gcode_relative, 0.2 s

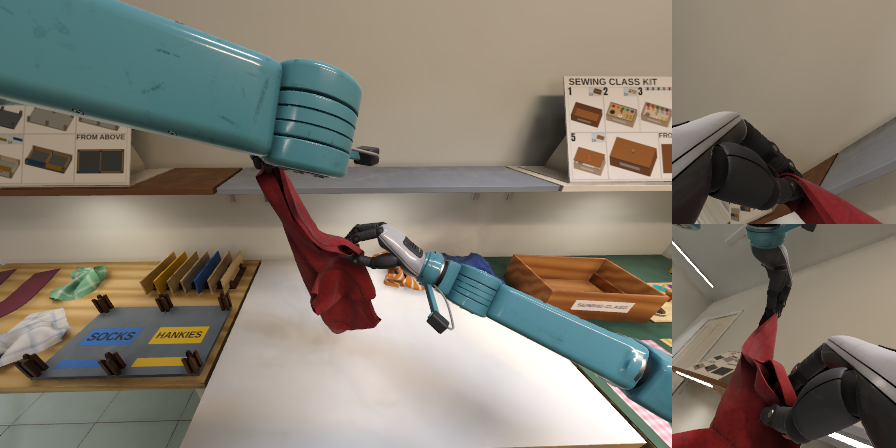R 533 -24 1119, 34 86 -38, 28 30 91, 0, tips 20 38 124, 20 54 125, 5 52 124. L 543 115 1289, 61 36 -71, -60 -39 -70, 0, tips 16 -42 125, 22 -53 126, 4 -46 125. Base. Head 0 28. Camera 169 0 1368, 89 0 -46, 0 -100 0

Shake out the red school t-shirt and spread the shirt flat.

T1 G91 G1 X-2.0 Y-8.5 Z8.5 A-5.7 B-3.0 C4.3 S0.0
T2 G91 G1 X-2.7 Y1.4 Z-0.8 A0.0 B0.0 C-1.7 S0.0
